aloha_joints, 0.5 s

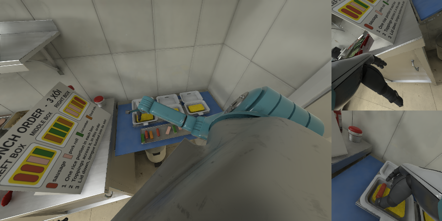R joints 17 24 -20 99 3 -72 64, 516 -270 66, 15 21 -97, 82 -58 0, 40, tips 15 9 124, 15 85 125, 6 44 73. L joints -29 21 -8 135 -1 -65 23, 281 237 41, 0 0 -100, -100 0 0, 96, tips 15 12 123, 21 -106 124, 4 -106 125. Torso joints 424. Base. Head -48 49. Camera 87 -57 627, 44 -48 -76, -74 -67 0
[-0.507, 0.368, -0.147, 2.359, -0.010, -1.129, 0.399, 1.00, 0.015, 0.012, 0.123, 0.021, -0.106, 0.124, 0.004, -0.106, 0.125, 0.296, 0.423, -0.347, 1.732, 0.055, -1.263, 1.114, 0.42, 0.015, 0.009, 0.124, 0.015, 0.085, 0.125, 0.006, 0.044, 0.073, 0.424, 0.000, 0.000, 0.000, -0.833, 0.862]

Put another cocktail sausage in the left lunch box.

[-0.506, 0.368, -0.147, 2.356, -0.010, -1.127, 0.399, 1.00, 0.015, 0.012, 0.123, 0.021, -0.106, 0.124, 0.004, -0.106, 0.125, 0.121, 0.520, -0.367, 2.107, -0.009, -1.569, 1.145, 0.43, 0.015, 0.008, 0.125, 0.015, 0.086, 0.125, 0.006, 0.044, 0.074, 0.425, 0.000, 0.000, 0.000, -0.833, 0.862]
